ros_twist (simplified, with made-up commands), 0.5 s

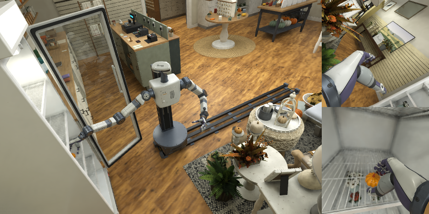R 342 -984 346, 42 -41 -81, -34 -90 27, 67, tips 15 6 124, 21 87 125, 4 90 125, -13 85 122, -27 84 110. L 460 138 241, 20 -97 14, -98 -21 -5, 96, tips 15 12 123, 21 -106 124, 4 -106 125, -13 -107 122, -28 -104 102. Base. Camera 1516 -471 1524, -74 20 -64, 35 93 -12

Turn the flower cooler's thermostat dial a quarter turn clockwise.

right_twist: {linear: {x: -0.072, y: 0.184, z: 0.100}, angular: {x: -0.41, y: -0.08, z: -0.22}}
right_gripper: {position: 0.040}
right_thumb: {thumb_x: 0.000, thumb_y: 0.017, thumb_z: 0.000}
right_index: {index_x: 0.001, index_y: -0.021, index_z: 0.000}
right_middle: {middle_x: 0.000, middle_y: -0.021, middle_z: 0.000}
right_ring: {ring_x: 0.000, ring_y: -0.013, ring_z: 0.000}
right_little: {little_x: 0.001, little_y: -0.009, little_z: -0.001}
left_twist: {linear: {x: 0.000, y: 0.000, z: 0.000}, angular: {x: 0.00, y: 0.00, z: 0.00}}
left_gripper: {position: 0.096}
left_thumb: {thumb_x: 0.000, thumb_y: 0.000, thumb_z: 0.000}
left_index: {index_x: 0.000, index_y: 0.000, index_z: 0.000}
left_middle: {middle_x: 0.000, middle_y: 0.000, middle_z: 0.000}
left_ring: {ring_x: 0.000, ring_y: 0.000, ring_z: 0.000}
left_little: {little_x: 0.000, little_y: 0.000, little_z: 0.000}
cmd_vel: {linear: {x: 0.000, y: 0.000}, angular: {z: 0.000}}
